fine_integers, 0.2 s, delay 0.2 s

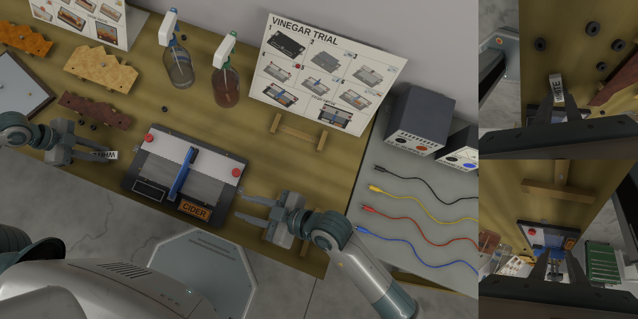R 344 -91 120, -1 77 -64, -100 -1 0, 38. L 339 384 24, 20 -46 -86, 91 41 0, 25. Base. Camera 236 -123 974, 25 11 -96, 38 -92 0
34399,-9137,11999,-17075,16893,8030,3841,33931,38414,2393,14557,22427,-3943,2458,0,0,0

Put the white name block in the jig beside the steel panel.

34354,-9127,12017,-17076,16893,8029,3841,36034,39605,7478,18576,20029,-2077,0,6,13,-3
